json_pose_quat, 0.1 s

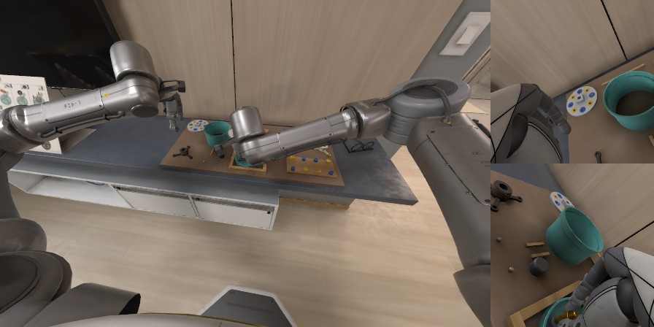R 595 107 59, 12 -12 -99, 86 50 4, 0, tips 17 39 134, 18 62 135, 7 48 68, -11 46 61. L 596 319 169, 0 0 -100, -97 -25 0, 36, tips 13 -14 126, 16 -87 128, 7 -47 80, -11 -43 71. Base. Head 9 45. Camera 136 14 481, 69 11 -71, 15 -99 0
{"right": {"position": [0.595, 0.107, 0.059], "rotation": [0.082, 0.498, 0.863, -0.024], "gripper": 0.000, "thumb": [0.017, 0.039, 0.134], "index": [0.018, 0.062, 0.135], "middle": [0.007, 0.048, 0.068], "ring": [-0.011, 0.046, 0.061]}, "left": {"position": [0.596, 0.319, 0.169], "rotation": [0.002, 0.792, -0.610, 0.001], "gripper": 0.036, "thumb": [0.013, -0.014, 0.126], "index": [0.016, -0.087, 0.128], "middle": [0.007, -0.047, 0.080], "ring": [-0.011, -0.043, 0.071]}, "base": [0.000, 0.000, 0.000], "head": [0.154, 0.789]}

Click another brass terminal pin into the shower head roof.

{"right": {"position": [0.594, 0.108, 0.057], "thumb": [0.017, 0.050, 0.130], "index": [0.019, 0.051, 0.131], "ring": [-0.011, 0.045, 0.061]}, "left": {"position": [0.595, 0.319, 0.170], "gripper": 0.037, "thumb": [0.013, -0.015, 0.126], "ring": [-0.011, -0.043, 0.072]}}
